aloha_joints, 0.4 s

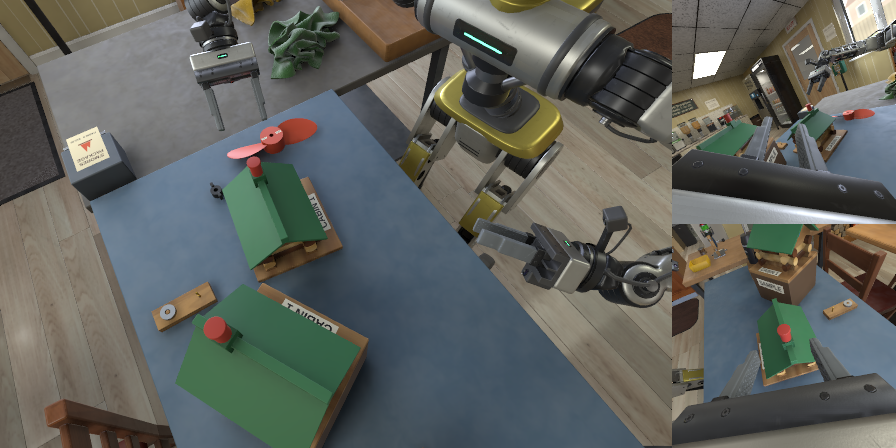R joints 50 78 -41 109 -61 59 -42, 453 -253 229, 37 72 -59, 89 -46 0, 70. L joints -50 73 33 129 4 37 -153, 353 205 259, 45 -88 15, -64 -43 -63, 34. Torso joints 357. Base. Camera 673 261 771, -31 -37 -88, -72 69 -4
[-0.872, 1.271, 0.581, 2.257, 0.065, 0.651, -2.665, 0.31, 0.872, 1.366, -0.708, 1.899, -1.056, 1.030, -0.737, 0.63, 0.357, 0.000, 0.000, 0.000]

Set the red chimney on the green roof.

[-0.873, 1.271, 0.582, 2.258, 0.064, 0.650, -2.664, 0.31, 0.982, 1.356, -0.690, 1.875, -1.114, 1.224, -0.640, 0.63, 0.357, 0.000, 0.000, 0.000]
